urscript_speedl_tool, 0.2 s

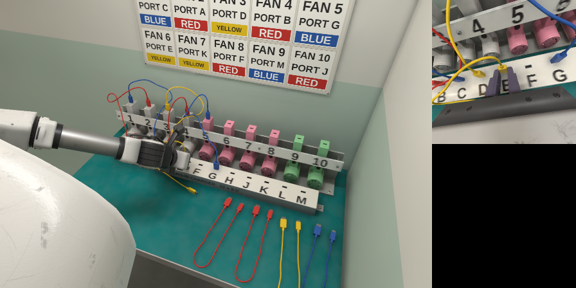R -114 635 670, 25 71 66, 93 1 -36, 16. Base. Camera 691, -1 65 76, 100 1 0

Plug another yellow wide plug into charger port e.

speedl(in_tool([0.000, 0.000, 0.000, 0.00, 0.00, 0.00]), a=5)
rq_move(186)
set_base([0.000, 0.000, 0.00])
